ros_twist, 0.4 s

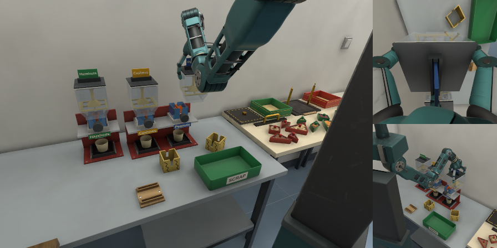R 514 -279 356, 2 -5 -100, -48 88 -5, 117, tips 0 -70 153, 61 35 153, -52 30 155. Base. Camera -94 402 611, 60 -64 -49, -71 -70 4

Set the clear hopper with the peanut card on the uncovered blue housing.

twist: {linear: {x: 0.067, y: 0.141, z: -0.030}, angular: {x: -0.05, y: -0.01, z: 0.33}}
gripper: {position: 0.102}
thumb: {thumb_x: 0.000, thumb_y: 0.000, thumb_z: 0.000}
index: {index_x: 0.000, index_y: 0.000, index_z: 0.000}
middle: {middle_x: 0.000, middle_y: 0.000, middle_z: 0.000}
cmd_vel: {linear: {x: 0.000, y: 0.000}, angular: {z: 0.000}}
